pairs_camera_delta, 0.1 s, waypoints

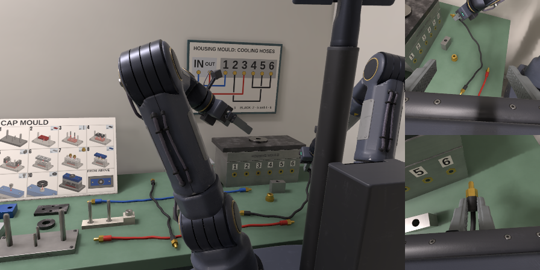R 420 131 1260, 1 57 82, 100 4 -4, 14. L 102 -29 965, 73 48 49, 45 21 -87, 110. Base. Camera 526, 4 -97 -25

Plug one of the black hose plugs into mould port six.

R: position x=-19 y=+14 z=+23 rotation rx=+0.5 ry=-11.8 rz=-2.8 grip=-14 | L: position x=+1 y=+0 z=+0 rotation rx=+0.0 ry=+0.0 rz=+0.0 | base forward=+0 left=+0 turn_left=+0.0
